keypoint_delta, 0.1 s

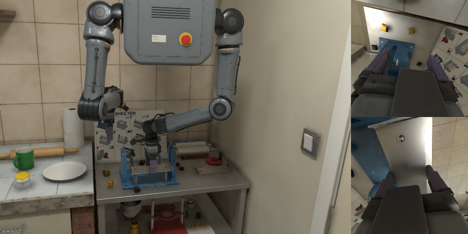R -96 673 1380, 0 100 0, 26 0 -97, 80. L -314 542 1463, 0 100 0, -26 0 96, 94. Base. Camera 761, 1 29 96, 100 -4 0

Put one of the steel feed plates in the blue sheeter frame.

R501501501494500512502500484 L500500500 B500500500
